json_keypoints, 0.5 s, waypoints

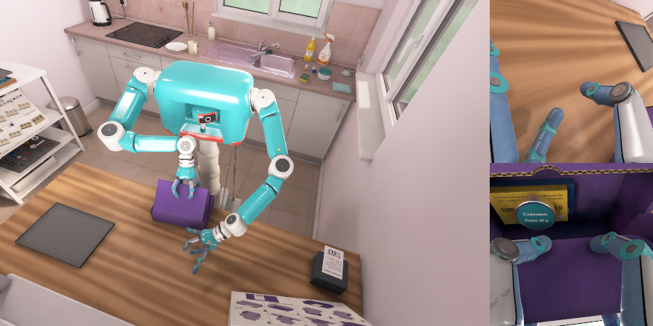R 421 22 996, 51 9 -85, 60 68 43, 55, tips 0 -36 122, 34 0 122, 0 33 122, -37 0 122. L 620 96 914, 41 -76 -50, 17 -48 86, 29, tips 0 22 123, 92 0 112, 0 -21 123, -92 0 112. Base. Camera 991 290 1840, -69 -5 -72, -16 98 10
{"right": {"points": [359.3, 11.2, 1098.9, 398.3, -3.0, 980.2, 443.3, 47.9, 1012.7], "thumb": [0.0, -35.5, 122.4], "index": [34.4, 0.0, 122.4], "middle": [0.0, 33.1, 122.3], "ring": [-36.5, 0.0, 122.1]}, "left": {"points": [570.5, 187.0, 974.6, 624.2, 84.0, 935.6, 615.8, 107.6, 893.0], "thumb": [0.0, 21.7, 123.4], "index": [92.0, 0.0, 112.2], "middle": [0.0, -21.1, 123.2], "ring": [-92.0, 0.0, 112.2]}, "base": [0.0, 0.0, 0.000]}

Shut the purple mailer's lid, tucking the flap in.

{"right": {"points": [343.5, 8.3, 1073.3, 398.5, -1.6, 962.9, 431.6, 39.2, 992.1], "thumb": [0.0, -29.8, 121.7], "index": [25.5, 0.0, 120.8], "middle": [0.0, 25.4, 121.0], "ring": [-25.8, 0.0, 121.2]}, "left": {"points": [570.8, 187.0, 974.8, 624.4, 84.0, 935.8, 616.1, 107.7, 893.1], "thumb": [0.0, 21.6, 123.4], "index": [94.0, 0.0, 110.2], "middle": [0.0, -21.5, 123.3], "ring": [-96.1, 0.0, 108.2]}, "base": [0.1, 0.0, 0.000]}
